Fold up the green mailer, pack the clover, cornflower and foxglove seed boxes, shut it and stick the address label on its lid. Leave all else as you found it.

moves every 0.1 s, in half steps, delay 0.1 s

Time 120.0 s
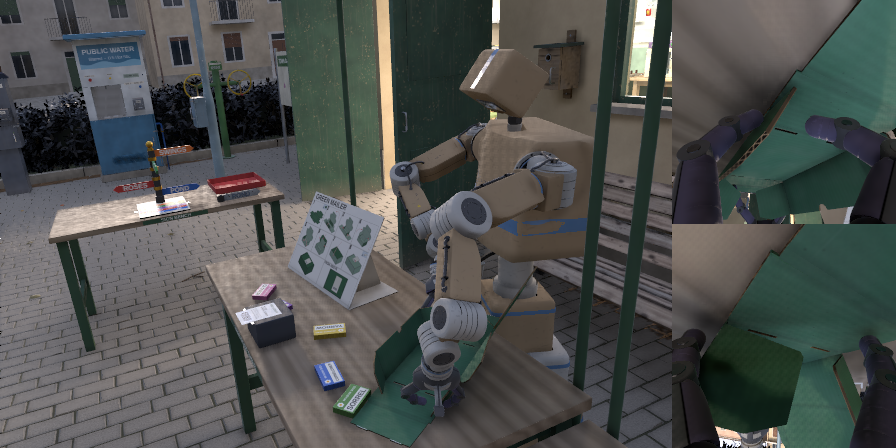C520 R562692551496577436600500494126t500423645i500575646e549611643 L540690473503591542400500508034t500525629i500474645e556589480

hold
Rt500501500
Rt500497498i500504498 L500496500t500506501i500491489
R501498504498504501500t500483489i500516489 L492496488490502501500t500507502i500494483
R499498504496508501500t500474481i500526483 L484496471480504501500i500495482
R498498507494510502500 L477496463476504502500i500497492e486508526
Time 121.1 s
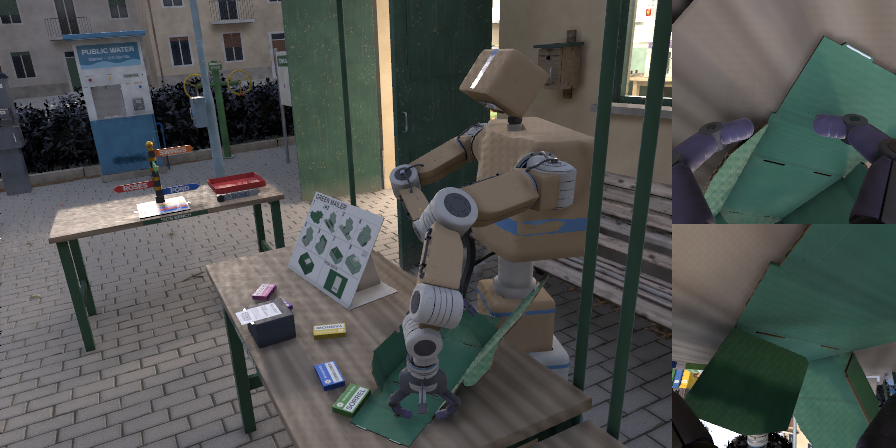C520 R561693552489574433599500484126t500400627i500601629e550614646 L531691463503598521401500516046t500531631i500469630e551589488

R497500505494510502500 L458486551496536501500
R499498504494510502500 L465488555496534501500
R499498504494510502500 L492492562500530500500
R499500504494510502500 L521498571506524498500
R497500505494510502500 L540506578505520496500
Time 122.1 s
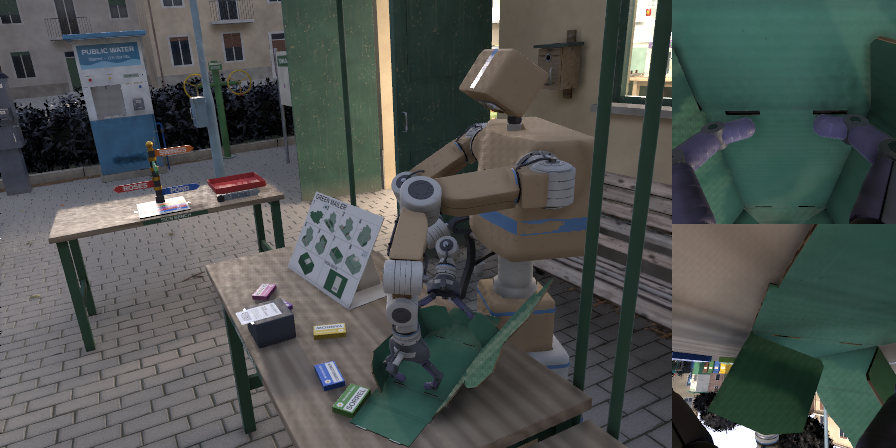C520 R558693553475566430594500467126t500399627i500601629e552621650 L533694494511598517416500555045t500531630i500469630e543592521

hold
R501498502499502502500
hold
L502496501
hold
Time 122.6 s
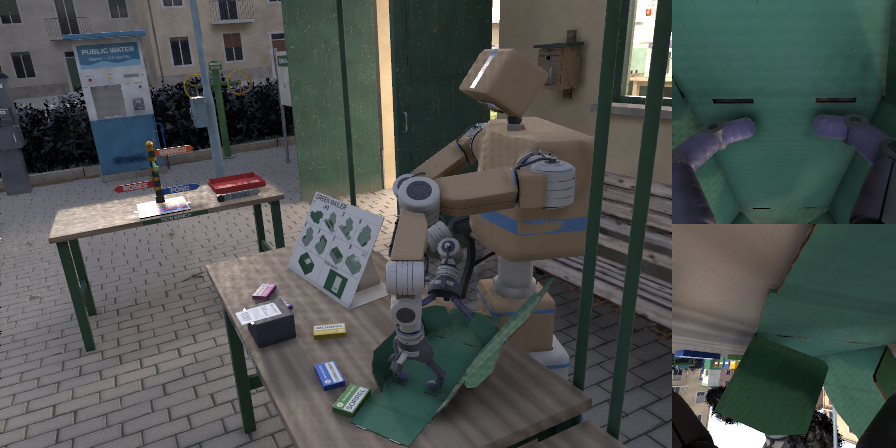C520 R557693553471564429593500462126t500399627i500601629e553623650 L535696497511598517416500555045t500531630i500469630e543593524

hold
hold
R503496503
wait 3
L502506499
L500514500
L500516500
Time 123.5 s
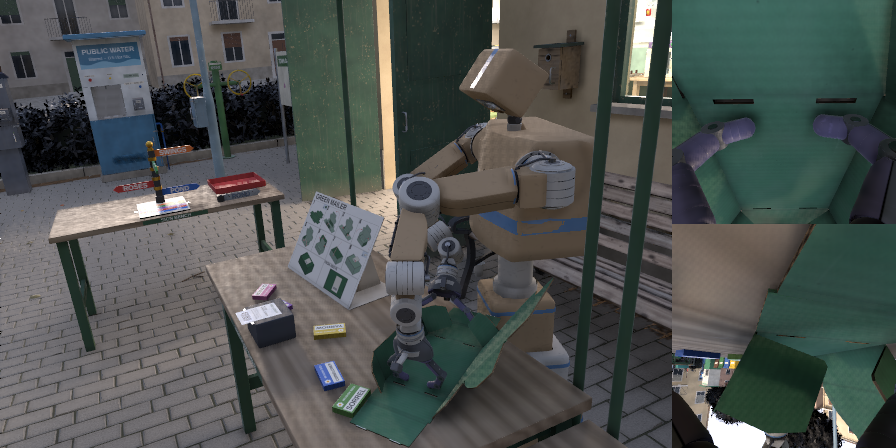C520 R557693553471564429593500462126t500399627i500601629e553623650 L535696497511598517416500555045t500531630i500469630e543593523

L500518500500500500500t500500501
L499518498500494500500i500501503
L501516498500488500500
L504516499502484499500t500501503
L506516500502482499500t500501504i500502505
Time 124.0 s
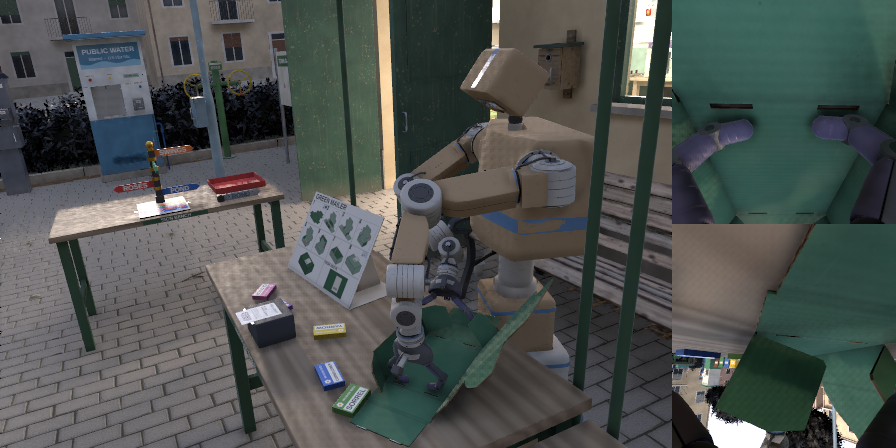C520 R558693554471564429593500462126t500399627i500601629e553623650 L534697497510598517414500551045t500530628i500468628e543594522

L506516500501480498500t500502504
L507516502499480498500t500502505i500501506
L509516502500480500500
L509518502502482499500t500502505i500498506
L508518500501488498500t500502505i500497506
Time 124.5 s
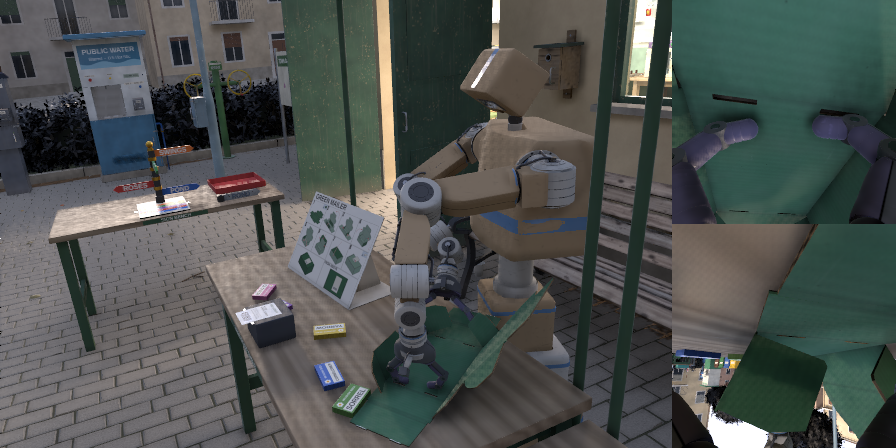C520 R557693554471564429593500462126t500399627i500601629e553623650 L534697497507598519407500538041t500530629i500472629e543593521

Li500495506
Lt500502505i500494506
Li500493506
R502500499 Lt500503505i500492506
R502510501504500505500 L508514500
R504518505507500511500 L508510500i500491506
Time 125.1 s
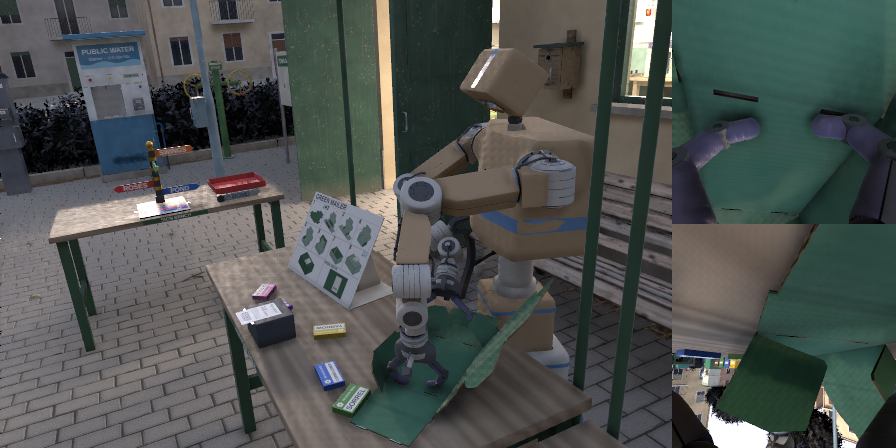C520 R557693554471564429593500462126t500399627i500601629e553623650 L534697497506598519406499534040t500530629i500473629e543593521

R495514512507500511500e506516509 Lt500504505i500490506
R482504519e501510525 Li500489506
R474504528 L508512500
R470502527 Lt500505504i500488505
R469502525 Li500487505
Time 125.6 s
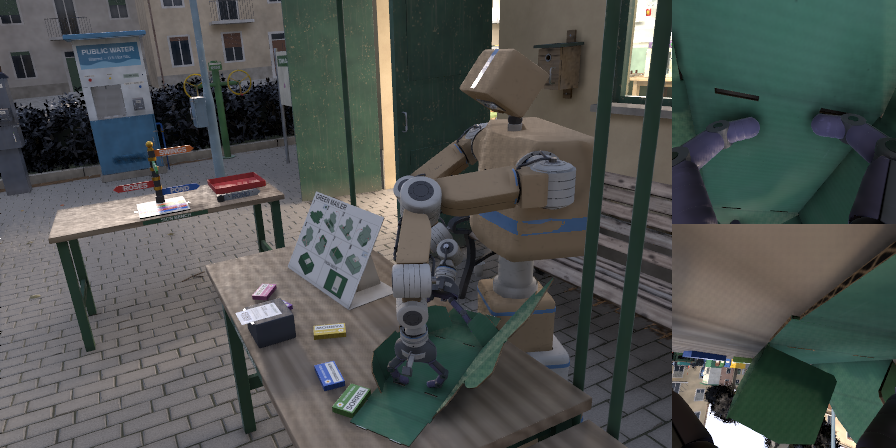C520 R555696557468565431592505462126t500399627i500603628e553625653 L535696497506598520406499533040t500530631i500473631e543593521

R469502523 Lt500505503
R469502523 Li500486504
R468500521i500498502 Lt500506503i500485504
R470496519
R475492515i500497502 Li500486504
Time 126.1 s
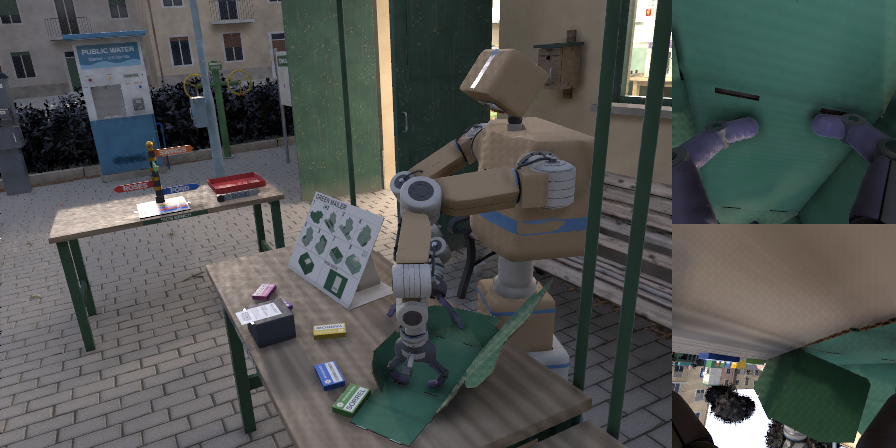C520 R548696562468565431592505462126t500399627i500604627e551622659 L535696497507598520406500533042t500530631i500472631e543593521

R486480510i500496503 Lt500506503i500486504
R500472500501500502500
R519478485499500498500 L506520500
R533494470497500497500i500501499 L506524500t500506502
R543502461496500495500e509516466 L506524500t500506503
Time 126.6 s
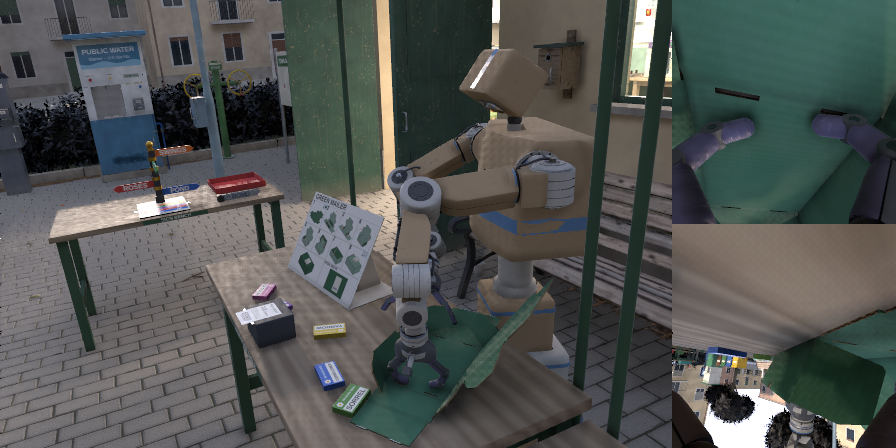C520 R545692564468565431592506462126t500399627i500601630e550619660 L535697497507598519406500533045t500530630i500468630e543593521

R543504461496500495500i500502499e511516464 Li500489506
R541504462496500495500 Lt500506504
R540504464496500495500
R525500477 Lt500507505
R511498489 Li500490507
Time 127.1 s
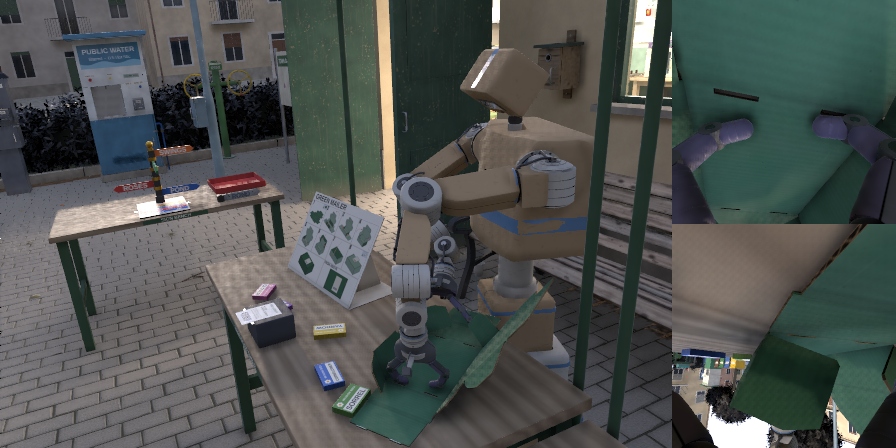C520 R555693555471564429593501462126t500399627i500603628e553624652 L535697497507598519406500533046t500530629i500468629e543593521

hold
Li500490508
Lt500507506
hold
R499500498 Li500490508
R499500496 L506524500
Li500490508
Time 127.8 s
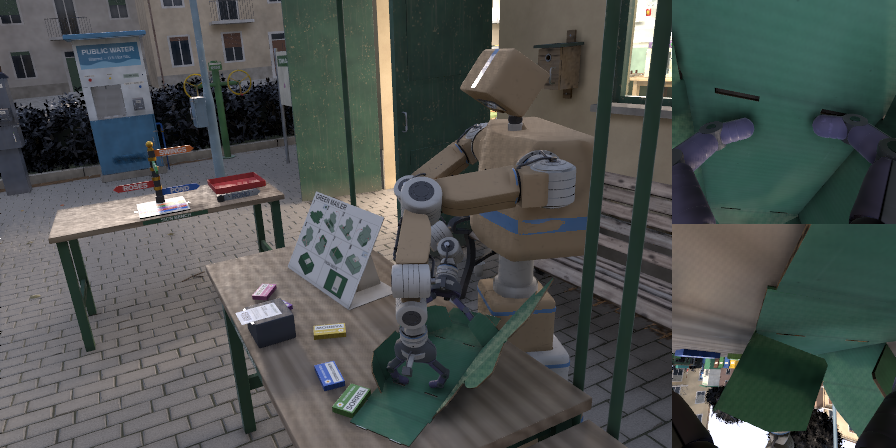C520 R557693553471564429593500462126t500399627i500603629e554624651 L535697497507598519406500533046t500531629i500468630e543593521

hold
hold
R513476525500516500500t500512510i500486508 L506514500i500490508
R521454548500528500500t500512511 L506504500
R519462540500522500500t500512510 L506494500e501488496
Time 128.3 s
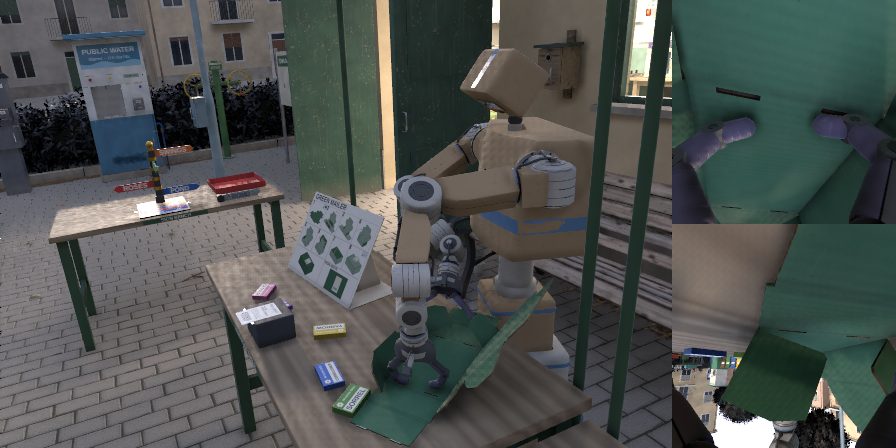C520 R558690556466564431590500456126t500405632i500596633e554625652 L535696497507598519406501533045t500531631i500469631e543593521

R509484516t500512509i500490507 L506488500t500504502i500493504e498488492
R503496503501502502500t500513508i500489508 L504490501t500495497i500505497
Rt500512507i500489507 Lt500489494i500515492
Rt500503502i500492505 Lt500489495i500517492
Rt500501500i500494503 Lt500492496i500512493
